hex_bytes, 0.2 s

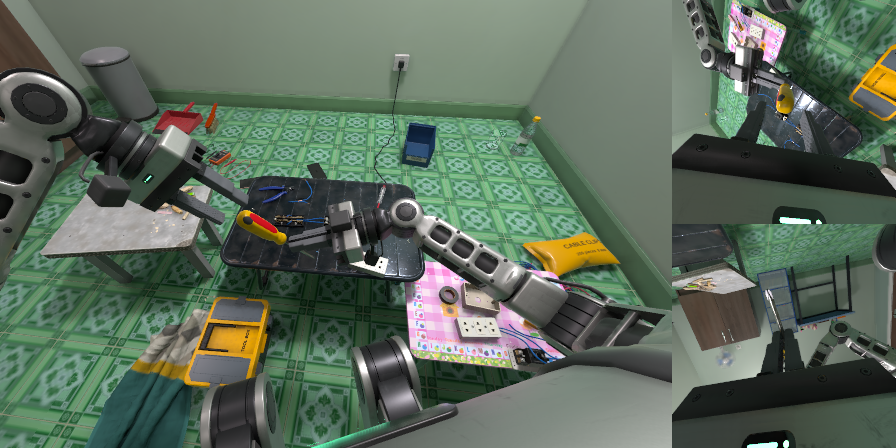R -76 401 283, -97 23 -11, 11 0 -99, 4. L -169 291 273, 60 80 7, -79 61 -9, 49. Base. Head -15 50. Camera 889, 0 77 64, 100 0 0

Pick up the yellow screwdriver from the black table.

800800800800800800FFF8028119838318017FE9BE800800800800800
